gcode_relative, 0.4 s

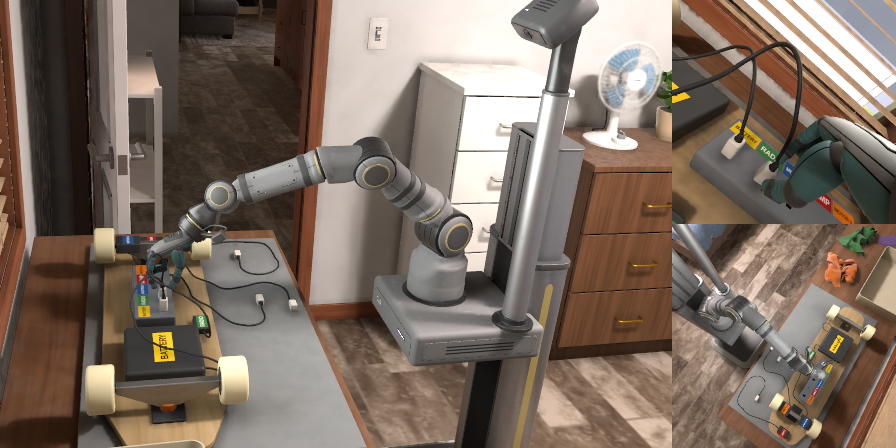R 680 34 93, 10 14 -99, 100 -1 10, 14, tips 12 20 104, 13 54 105, 5 38 53. Base. Camera 768 1495 842, -27 -88 -38, -96 26 8

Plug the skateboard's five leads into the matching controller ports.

G91 G1 X-17.6 Y-5.3 Z35.9 A-2.6 B-3.5 C-0.9 S29.7
M100 (thumb) -0.1 -2.2 -0.1
M100 (index) 0.6 4.7 1.1
M100 (middle) 0.0 -1.0 7.6
